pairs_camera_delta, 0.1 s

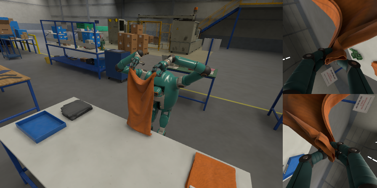R -79 -210 1140, -26 75 -61, 30 -54 -79, 0, tips 0 -4 141, 12 6 145, -12 5 145. L 99 -155 1044, -67 62 -41, 48 79 39, 0, tips 0 8 145, 12 -2 145, -12 -3 148. Base. Camera 909, 5 -89 -45

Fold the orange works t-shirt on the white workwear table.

R: position x=-6 y=+15 z=-2 rotation rx=+0.4 ry=+0.1 rz=-0.2 thumb thumb_x=+0 thumb_y=+20 thumb_z=-12 index index_x=+0 index_y=-19 index_z=-10 middle middle_x=+0 middle_y=-18 middle_z=-10 | L: position x=-7 y=+16 z=-2 rotation rx=+0.3 ry=+0.2 rz=-0.4 thumb thumb_x=+0 thumb_y=-30 thumb_z=-19 index index_x=+0 index_y=+21 index_z=-12 middle middle_x=+0 middle_y=+26 middle_z=-15 | base forward=+0 left=+0 turn_left=+0.0
